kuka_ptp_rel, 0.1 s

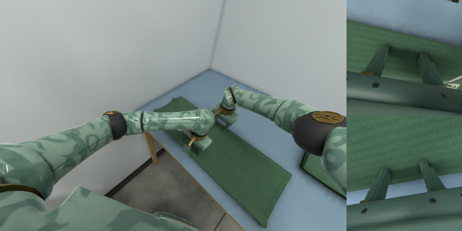R joints 86 3 -115 41 -101 78 -132, 592 -92 844, 0 -1 -100, 52 85 -1, 56. L joints 60 12 -78 89 92 -112 77, 426 11 843, 0 -1 -100, 53 85 -1, 56. Torso joints 355. Base. Head 17 49. Camera 135 23 1388, 63 19 -75, 29 -96 0

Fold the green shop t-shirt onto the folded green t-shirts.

R: PTP_REL {A1 -0.19, A2 -0.17, A3 0.01, A4 -0.47, A5 0.05, A6 -0.04, A7 -0.26}
L: PTP_REL {A1 -0.10, A2 0.01, A3 -0.07, A4 0.04, A5 -0.15, A6 0.10, A7 0.00}
